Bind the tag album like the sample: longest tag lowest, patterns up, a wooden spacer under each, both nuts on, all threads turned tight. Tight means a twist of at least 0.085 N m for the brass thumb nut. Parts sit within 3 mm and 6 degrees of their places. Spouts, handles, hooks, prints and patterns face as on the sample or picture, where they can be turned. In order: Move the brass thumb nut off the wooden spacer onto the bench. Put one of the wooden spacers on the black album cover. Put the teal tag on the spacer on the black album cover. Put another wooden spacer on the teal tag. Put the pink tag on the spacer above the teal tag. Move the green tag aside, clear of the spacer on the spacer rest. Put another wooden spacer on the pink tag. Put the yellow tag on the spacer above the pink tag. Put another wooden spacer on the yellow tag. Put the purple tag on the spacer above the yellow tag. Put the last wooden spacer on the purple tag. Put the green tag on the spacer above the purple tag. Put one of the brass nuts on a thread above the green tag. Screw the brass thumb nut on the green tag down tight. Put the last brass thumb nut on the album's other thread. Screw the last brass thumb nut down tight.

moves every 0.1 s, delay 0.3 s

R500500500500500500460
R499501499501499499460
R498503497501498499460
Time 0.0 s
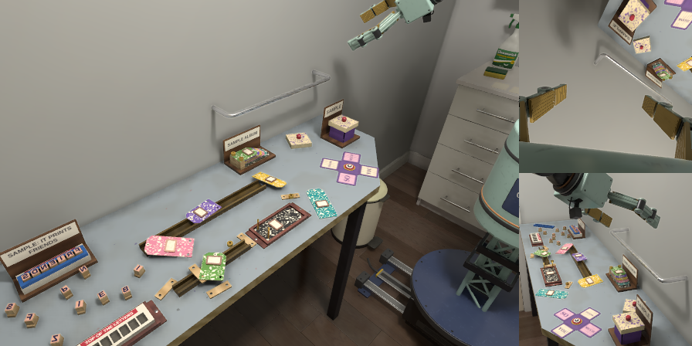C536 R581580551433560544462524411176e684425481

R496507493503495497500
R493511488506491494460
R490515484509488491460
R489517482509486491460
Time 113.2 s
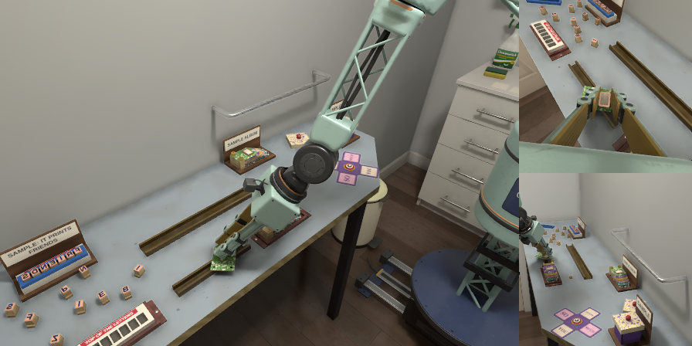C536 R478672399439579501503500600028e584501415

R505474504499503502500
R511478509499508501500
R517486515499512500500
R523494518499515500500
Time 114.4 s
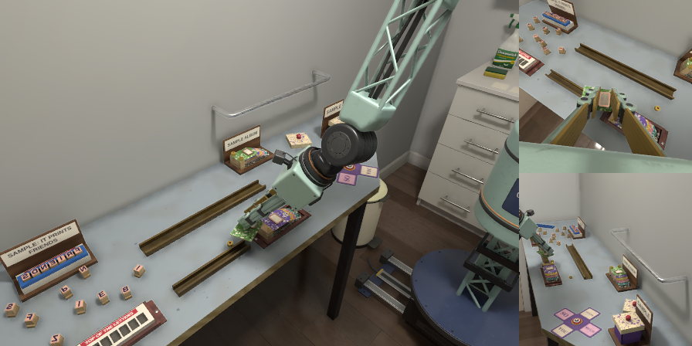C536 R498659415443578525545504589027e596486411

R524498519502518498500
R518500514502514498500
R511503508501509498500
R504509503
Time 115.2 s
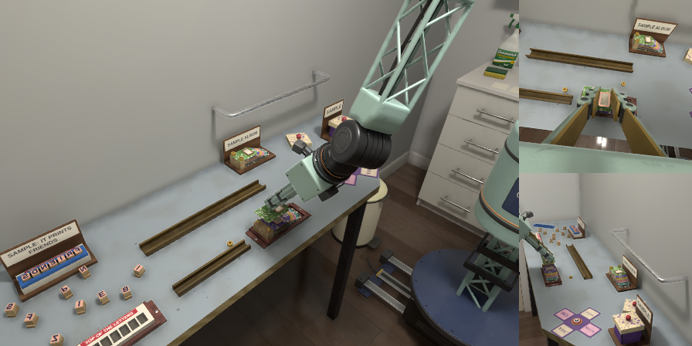C536 R513658427458579544574501568027e597486408

R500502500
hold
hold
R500502500
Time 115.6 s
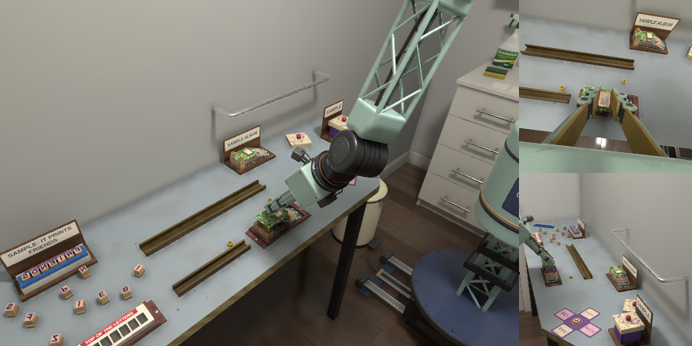C536 R513663427459579545574500567027e595489407

R500504501500501500500
R500505501
R500505501
R500505501
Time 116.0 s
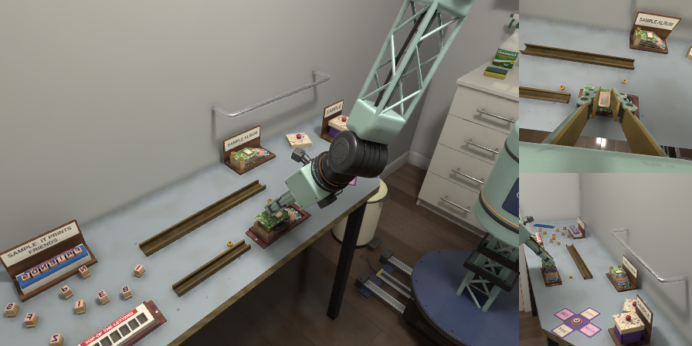C536 R513664427459579545574500567027e595490407

R500506500
R500506500
R500504500
R500502500
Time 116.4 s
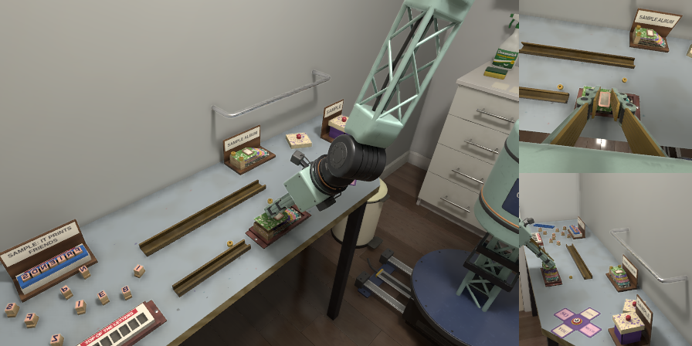C536 R513666427459579545574500567027e594491407

hold
hold
R500500500500500500506
hold
hold
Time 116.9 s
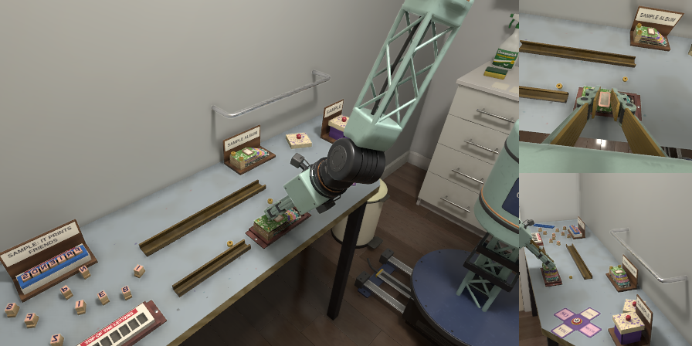C536 R513667427459579545574500567027e593492407

hold
hold
hold
R500497500
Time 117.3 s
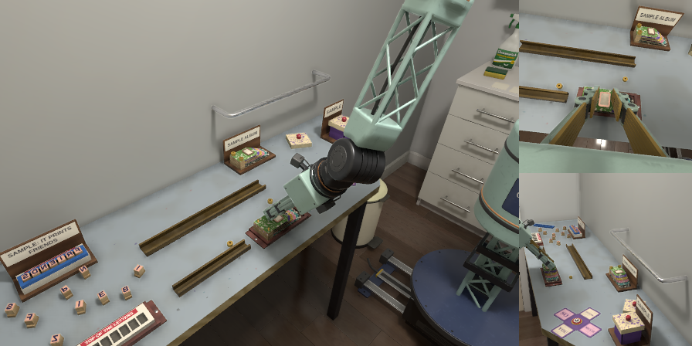C536 R513667427459579545574500567034e593492407

R500493500
R500488501499499500500
R499485503498497501500
R498490507495494500500
R498497510493491498500
R497502513491488497500
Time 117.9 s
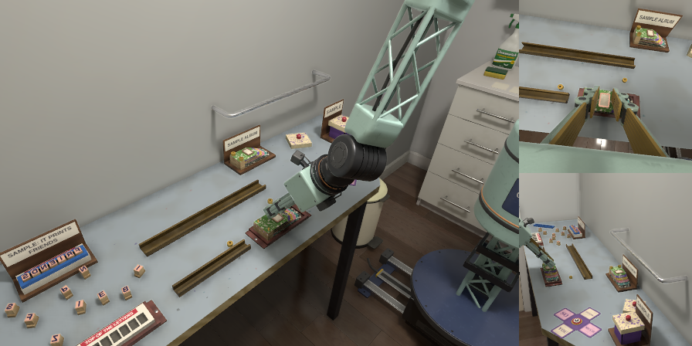C536 R513663427458579544574501568034e595488409

R498503514490487496492
R498504514489487495500
R498504514489487494500
R498504514489487494500
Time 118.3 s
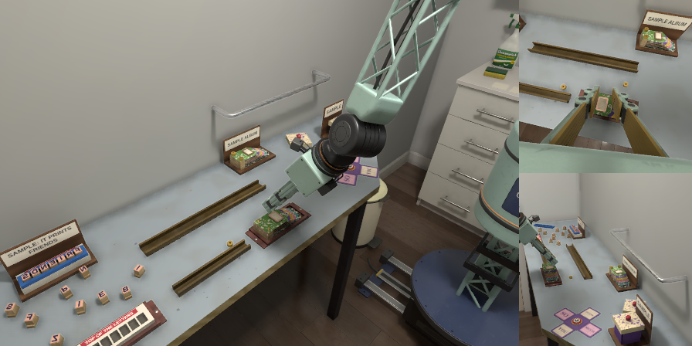C536 R512662431455583533565506575034e596484417

R498504514490487493500
R498503514490488492500
R497502514490489491500
R497502514492489491500
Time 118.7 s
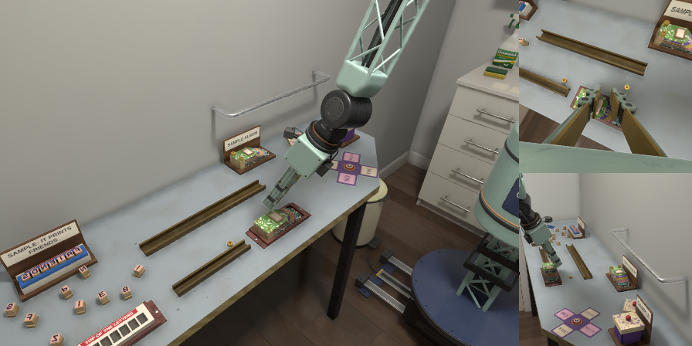C536 R511664437458590510550514586026e594480438

R496502514494488490500
R497503514498486489500
R498504515500484490500
R498504514503484491500
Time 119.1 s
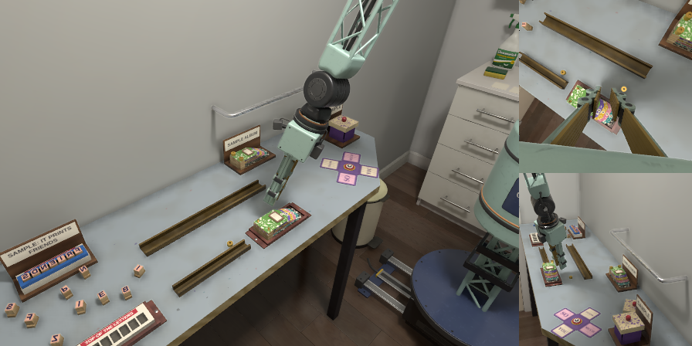C536 R511665442467594495539519590026e593480449

R498504514505484491500
R498504513507485491500
R498506513509487491500
R498509510508490493500
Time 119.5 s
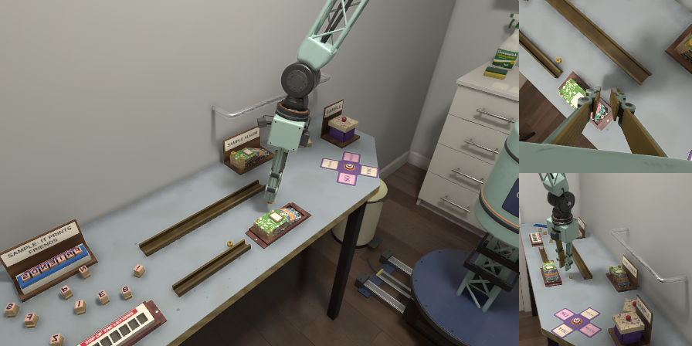C536 R510667449485598489518513598026e588486458

R499512506506493495500
R500512503504496497500
R499507500
R500504499
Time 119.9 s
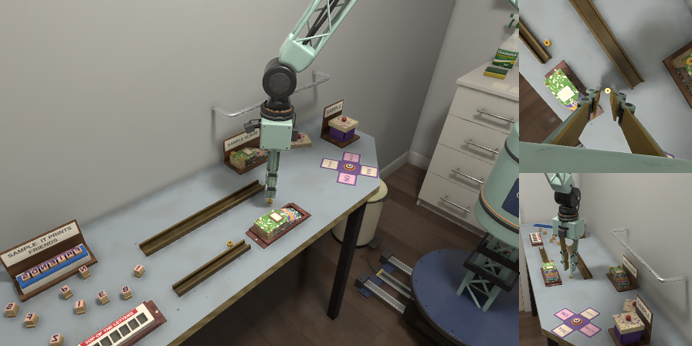C536 R509669454497600497502504600026e584491456

hold
R500500500
hold
hold
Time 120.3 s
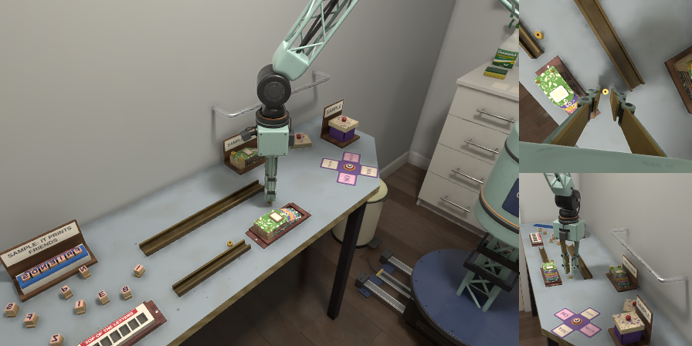C536 R509672454500600500499500600026e582495455

hold
R500502500
R500505500
R500509500
R500511500
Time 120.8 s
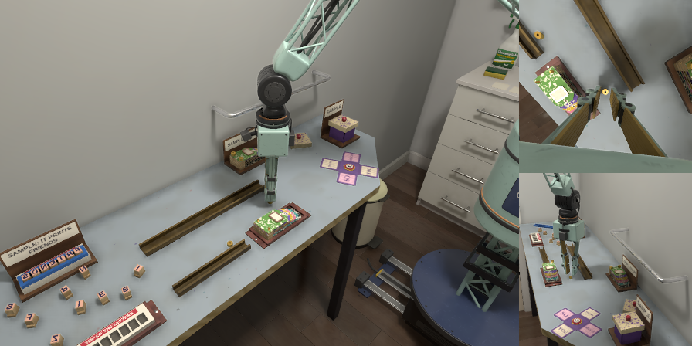C536 R509672455500600500499500600026e582495455

R500509500
R500506500
hold
hold
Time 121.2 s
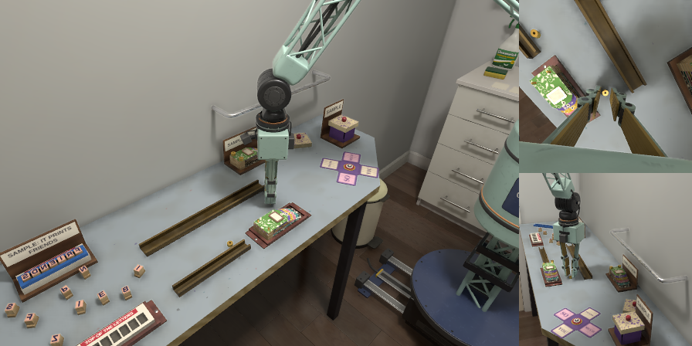C536 R509676455500600500499500600026e580498455

R500500500500500500485
hold
hold
hold
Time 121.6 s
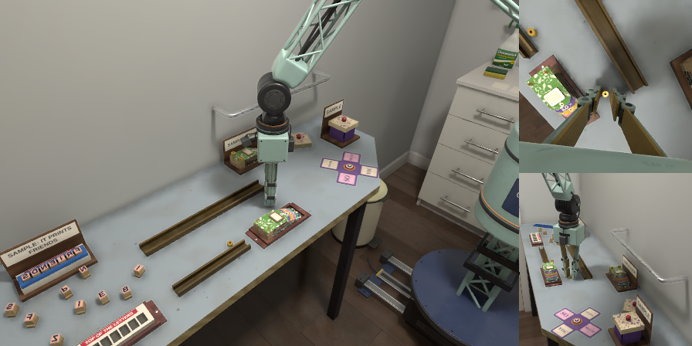C536 R509677455500600500499500600026e580498455

R500500500500500500494
hold
R501500500500500500494
R500500500500500500504
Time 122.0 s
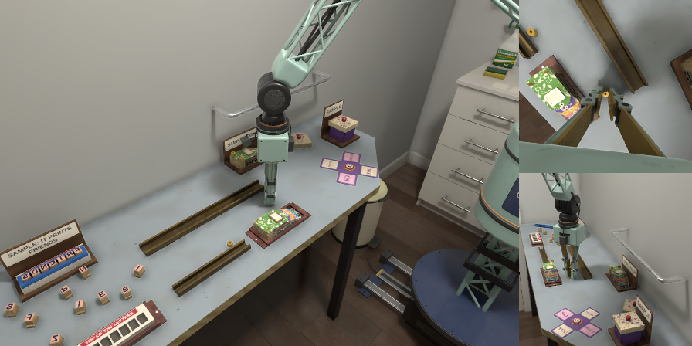C536 R509677455500600500499500600015e580498455

R500500500
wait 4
R500494500
R500487499
R500477495500499500500
R500472488500496500500
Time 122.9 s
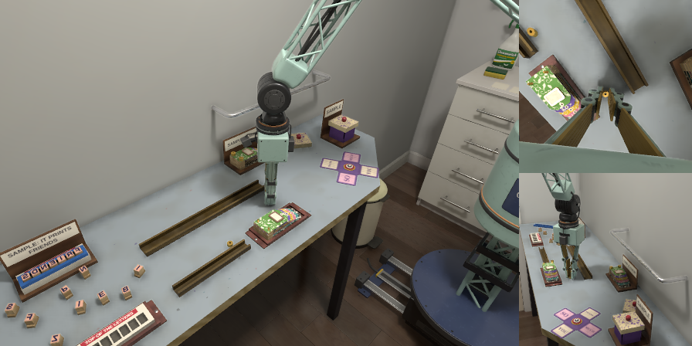C536 R509677455500600500499500600015e580497455

R499474474500491499500
R498482460500486499500
R497488449501482499500
R498488446500481500500
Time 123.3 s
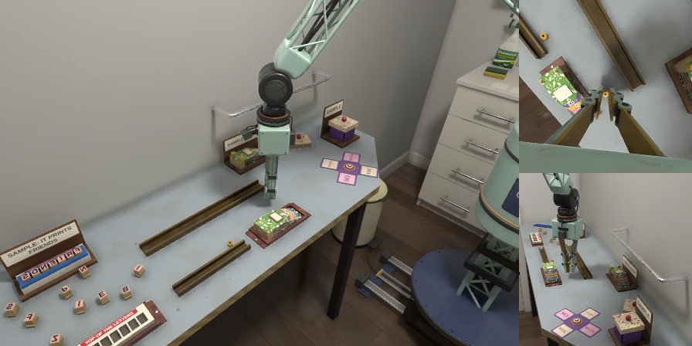C536 R509669452499600500496500600015e584492454

R497488446499481500500
R498489449499482500500
R498493460499487500500
R499497474499492500500
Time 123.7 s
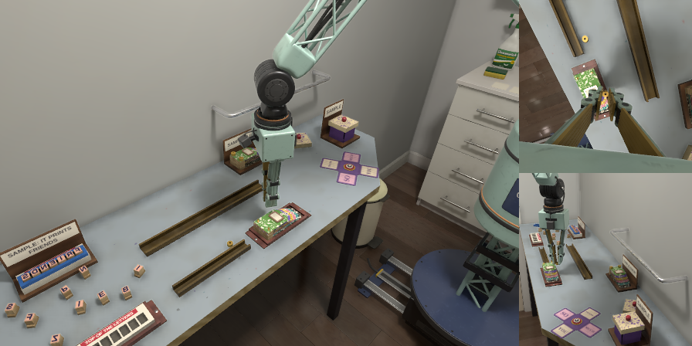C536 R508661430500600501470499595015e587489437

R500506488498496500500
R500514496498498500500
R499515501
R499510501
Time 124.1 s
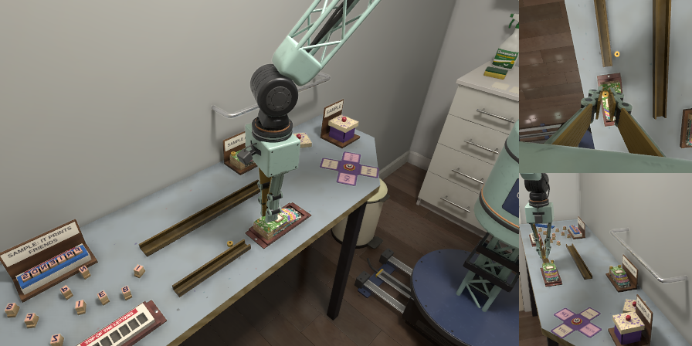C536 R507659416500600502454499589015e588490430

R500504500
hold
hold
hold
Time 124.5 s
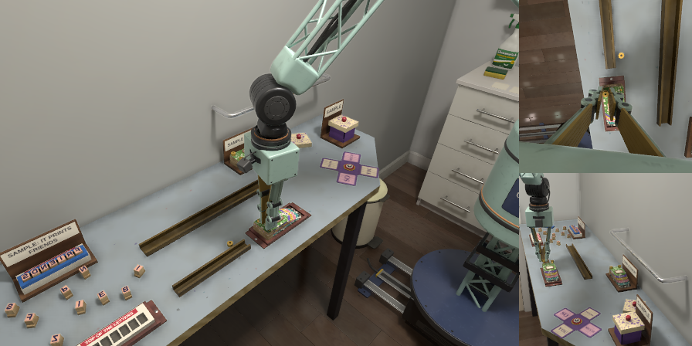C536 R507664415501600500453500588015e586493430

hold
R500501500
R500502500
R500503500
R500503500
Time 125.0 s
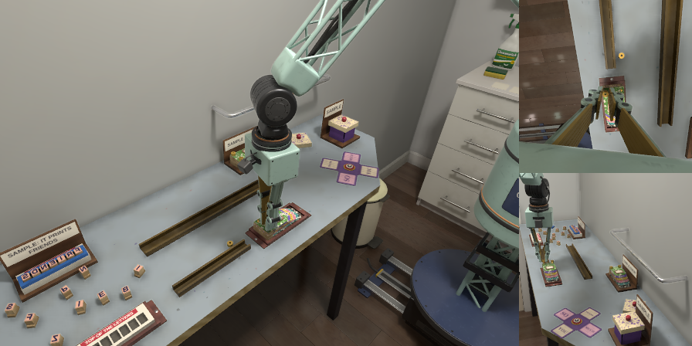C536 R507664415500600500453500588015e586493430

R500504500
R500506500
R500506500
R500505500
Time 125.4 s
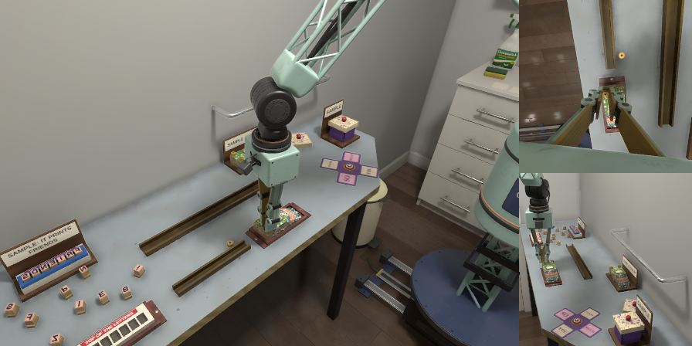C536 R507666415500600500453500588015e585494430

R500504500
hold
hold
R500501500500517500490
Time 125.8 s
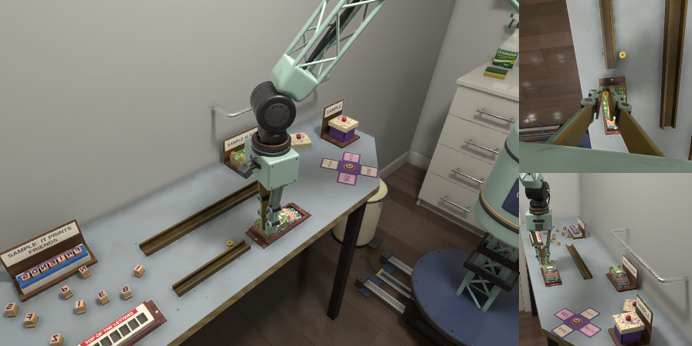C536 R507668415500600500453500588015e584495430

R500501500500534500500
R500501500500542500500
R500501500499542500500
R500501500500542500500
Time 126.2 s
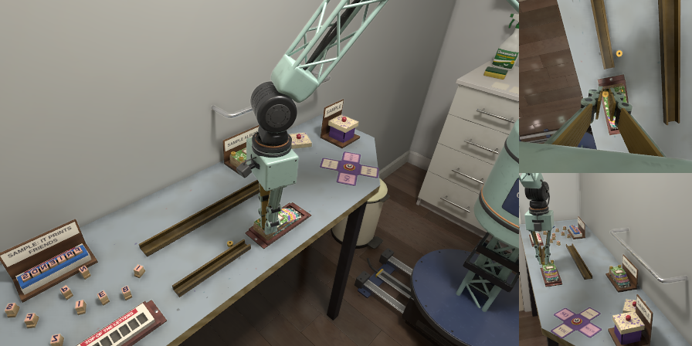C536 R507668415500600501475499597015e584495430

R500501499500542500500
R500501499500542500500
R500501500499542500500
R500501500499542500500
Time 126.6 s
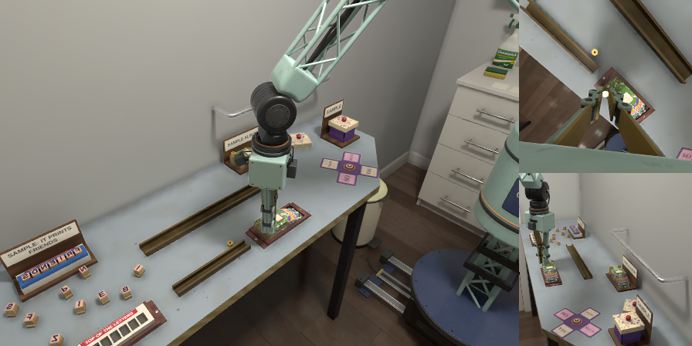C536 R507668415500600501528499596014e584495430

R500501500500542500500
R499501499500542500500
R499501499499542500500
R499501500499541500500
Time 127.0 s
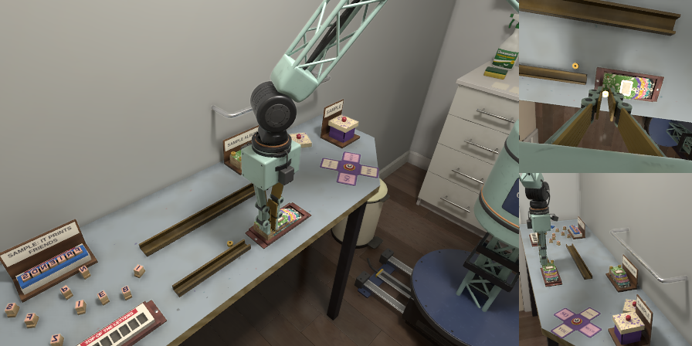C536 R507668415500600500579500562014e584495430

R500501500500541501500
R500501500500542501500
R500501499500543500500
R499501500499542500500
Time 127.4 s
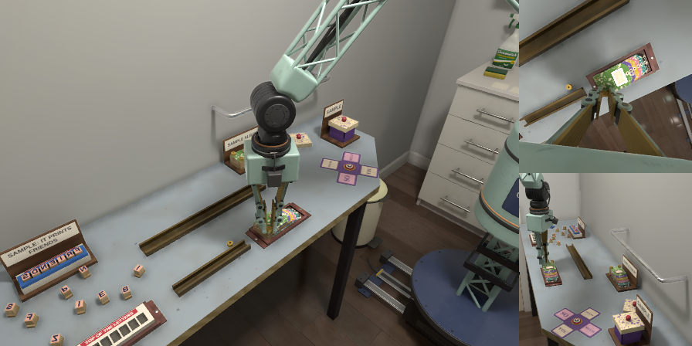C536 R507668415500600500600500498014e584495430

R499501500499542500500
R499501500500542501500
R499501499500542500500
R499501499500539500500
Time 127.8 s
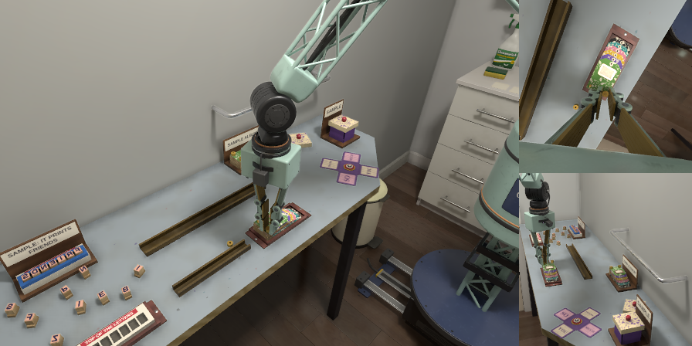C536 R507668415500600500584500446014e584495430

R499501500499526500500
hold
hold
hold
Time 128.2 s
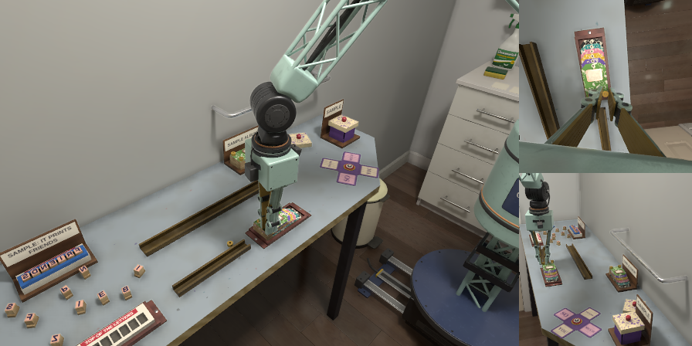C536 R507668415501600500538500408014e584495430

R500500500500500500500
hold
hold
hold
